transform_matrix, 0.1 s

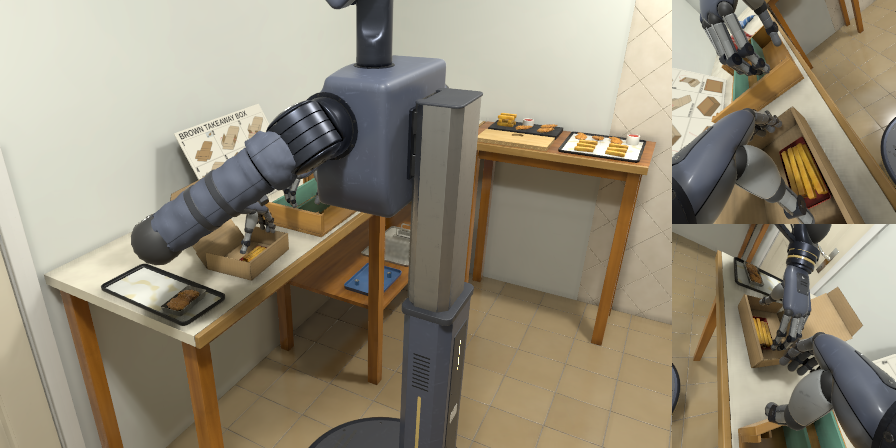R 342 -168 987, 5 6 -100, 58 81 8, 53, tips 15 13 124, 21 81 125, 4 81 125, -12 82 121, -28 84 109. L 395 -16 924, 1 -2 -100, -7 100 -2, 96, tips 16 22 118, 21 -109 122, 4 -110 123, -13 -110 119, -28 -104 102. Base. Camera -468 1006 1591, 47 -77 -43, -86 -51 -2
right matrix: -0.815 0.576 0.054 0.342 0.579 0.813 0.063 -0.168 -0.007 0.083 -0.997 0.987; gripper: 0.053; thumb: 0.015 0.013 0.124; index: 0.021 0.081 0.125; middle: 0.004 0.081 0.125; ring: -0.012 0.082 0.121; little: -0.028 0.084 0.109
left matrix: -0.997 -0.074 0.008 0.395 -0.074 0.997 -0.022 -0.016 -0.006 -0.023 -1.000 0.924; gripper: 0.096; thumb: 0.016 0.022 0.118; index: 0.021 -0.109 0.122; middle: 0.004 -0.110 0.123; ring: -0.013 -0.110 0.119; little: -0.028 -0.104 0.102
base: 0.000 0.000 0.000

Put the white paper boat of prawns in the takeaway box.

right matrix: -0.815 0.576 0.054 0.342 0.579 0.813 0.063 -0.167 -0.007 0.083 -0.997 0.987; index: 0.021 0.081 0.126; ring: -0.012 0.081 0.121
left matrix: -0.997 -0.074 0.006 0.395 -0.074 0.997 -0.022 -0.017 -0.004 -0.022 -1.000 0.946; thumb: 0.015 0.020 0.119; index: 0.021 -0.111 0.121; middle: 0.004 -0.113 0.122; ring: -0.013 -0.112 0.118; little: -0.029 -0.109 0.099
